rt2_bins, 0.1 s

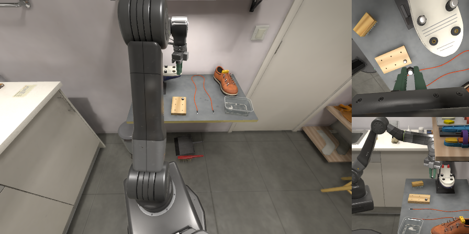R 560 -306 195, -1 0 -100, 75 -67 -1, 15. Camera -96 -30 608, 61 -24 -75, -36 -93 0

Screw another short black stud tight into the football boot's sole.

0 141 126 130 128 128 142 255
